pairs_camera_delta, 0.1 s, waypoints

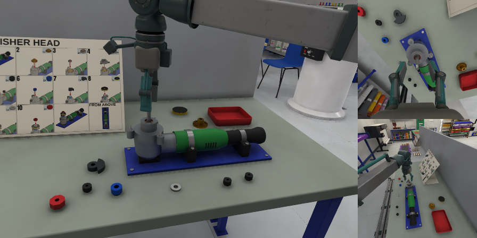R -72 -43 603, -7 90 44, 14 -43 89, 53. Base. Camera 403, 7 -90 -44

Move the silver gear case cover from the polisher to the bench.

position x=-2 y=+26 z=+12 rotation rx=-0.1 ry=-0.3 rz=-0.2 | base forward=-1 left=+0 turn_left=+0.0
